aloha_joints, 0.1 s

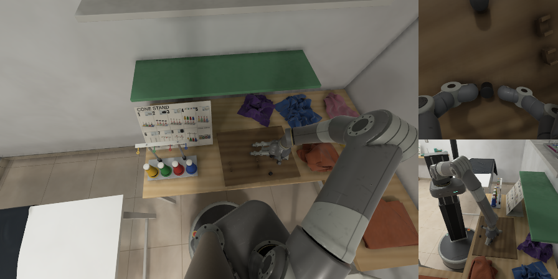R joints -23 65 15 98 -38 25 -77, 488 308 15, -2 3 -100, -64 77 4, 28, tips 0 -27 158, 30 125 157, 0 24 160, -30 124 157. Torso joints 929. Base. Head 59 64. Camera -28 210 976, 23 37 -90, 86 -52 0
[-0.396, 1.134, 0.255, 1.702, -0.666, 0.440, -1.345, 0.18, 0.000, -0.027, 0.158, 0.030, 0.125, 0.157, 0.000, 0.024, 0.160, -0.030, 0.124, 0.157, 0.929, 0.000, 0.000, 0.000, 1.028, 1.118]

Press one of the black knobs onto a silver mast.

[-0.395, 1.133, 0.255, 1.705, -0.666, 0.434, -1.343, 0.16, 0.000, -0.023, 0.158, 0.030, 0.124, 0.158, 0.000, 0.020, 0.160, -0.030, 0.124, 0.157, 0.929, 0.000, 0.000, 0.000, 1.025, 1.118]
